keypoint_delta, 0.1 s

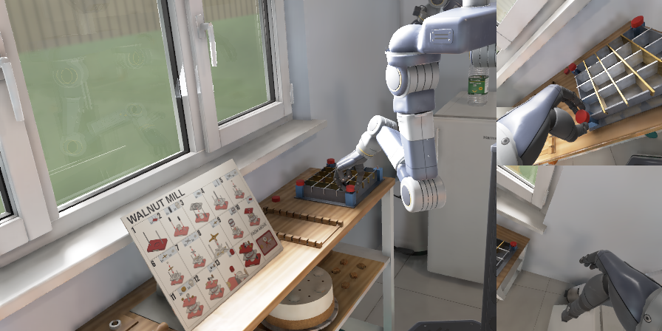R 580 284 1881, 0 100 0, -65 0 76, 96, tips 15 -12 123, 21 106 124, 4 106 125, -13 107 122, -28 104 102. L 275 635 1509, 1 100 0, 89 -1 -46, 22, tips 15 -28 124, 24 -65 125, 6 -65 125, -10 -42 56, -22 -42 51. Base. Camera 706, -3 33 94, 99 10 0

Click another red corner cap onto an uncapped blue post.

R500500500 L499506500488500506514500493t501487497i499506498m501506498r500500500l500500500 B500500500
